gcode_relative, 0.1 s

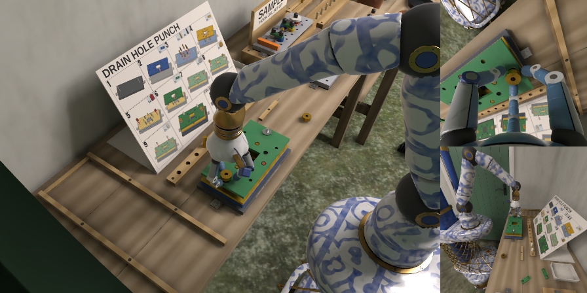R 449 105 68, 0 0 -100, 89 46 0, 33, tips 0 -24 147, 21 12 147, -21 12 147. Base. Camera 166 562 768, 37 -56 -75, -82 -57 2

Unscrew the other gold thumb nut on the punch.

G91 G1 X0.1 Y-0.1 Z-0.3 A-0.1 B-0.2 C-12.8 S32.8
